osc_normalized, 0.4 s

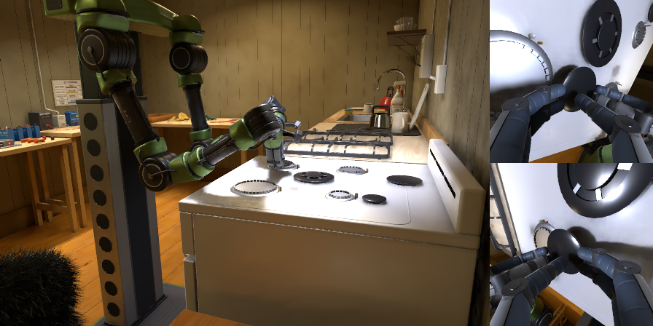R 527 -16 972, -6 61 -79, 6 -79 -62, 13, tips 0 -13 145, 12 17 148, -12 16 148. L 511 48 971, 25 -56 -79, 33 -72 61, 12, tips 0 13 145, 12 -16 148, -12 -16 148. Base. Camera 849 -1048 1205, -38 90 -22, 92 38 -3

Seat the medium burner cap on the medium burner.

[0.519, 0.228, -0.001, 0.002, -0.005, -0.052, 1.00, 0.000, 0.000, 0.000, 0.000, -0.016, -0.005, 0.000, -0.016, -0.006, 0.529, 0.231, -0.002, -0.008, -0.005, -0.037, 1.00, 0.000, 0.000, 0.000, 0.000, 0.019, -0.007, 0.000, 0.016, -0.010, 0.000, 0.000, 0.000]
